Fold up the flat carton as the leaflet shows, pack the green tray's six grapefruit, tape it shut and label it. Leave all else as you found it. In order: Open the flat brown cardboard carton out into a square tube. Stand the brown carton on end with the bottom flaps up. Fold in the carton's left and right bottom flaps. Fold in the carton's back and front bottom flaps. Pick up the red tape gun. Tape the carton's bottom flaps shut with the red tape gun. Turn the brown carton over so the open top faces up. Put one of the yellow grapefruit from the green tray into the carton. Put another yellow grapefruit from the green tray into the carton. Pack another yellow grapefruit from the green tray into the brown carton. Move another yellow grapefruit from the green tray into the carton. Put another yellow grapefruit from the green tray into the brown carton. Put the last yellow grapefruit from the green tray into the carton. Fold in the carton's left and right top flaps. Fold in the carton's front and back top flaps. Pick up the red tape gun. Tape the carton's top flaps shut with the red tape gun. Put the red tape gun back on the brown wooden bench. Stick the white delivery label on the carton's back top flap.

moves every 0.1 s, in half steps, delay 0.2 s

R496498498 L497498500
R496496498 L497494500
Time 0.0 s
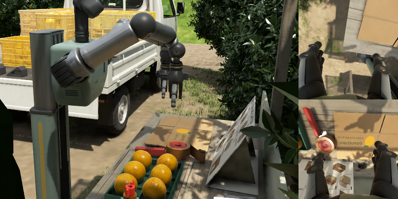C517 R534617647499600500515500599126t500425645i523574647m500574647r477574647e495528585 L528639755500600500484500401126t500576645i523426647m500426647r477426647e464545783

R499488498e501492504 L497488500e503488498
R499478498e502480503 L498478497e504478499
R496468498e502470503 L498466497e504468499
R496462498e502464503 L496458498e503460498
R498454497e501460504 L497452500e502456499
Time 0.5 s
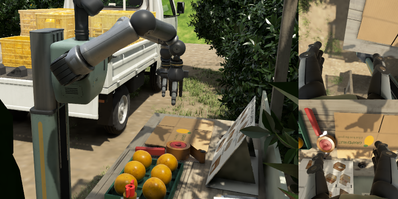C517 R534613647499600500515500599126t500425645i523574647m500574647r477574647e495523585 L529635755499600500484500401126t500576645i523426647m500426647r477426647e464540783

R499444498e498454504 L497444500e500452497
R497450500e499458506 L497450500e502454499
R497458500e501460504 L496458498e503458498
R498460497e501462504 L498460497e504460499
R498458497e501462504 L499458498e503458498
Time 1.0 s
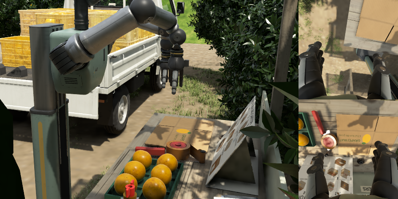C517 R534600647499600500515500599126t500425645i523574647m500574647r477574647e494511585 L528622755500600500484500401126t500576645i523426647m500426647r477426647e464528783

R498460497e501464504 L497458500e503460498
R497462500e501464504 L496460498e504462499
R497460500e501462504 L496460498e504462499
R498460497e502462503 L497460500e504460499
R498458497e502462503 L499458498e504458499
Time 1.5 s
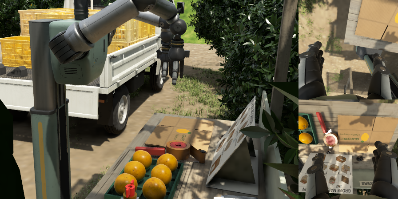C517 R534589647499600500515500599126t500425645i523574647m500574647r477574647e494500585 L528611755499600500484500401126t500576645i523426647m500426647r477426647e464517783

R496456498e501460504 L498454497e503456498
R496460498e501464504 L496458498e503460498
R498464497e502466503 L496462498e504462499
R499460498e501462504 L497460500e504460499
R497460500e501462504 L497458500e504460499
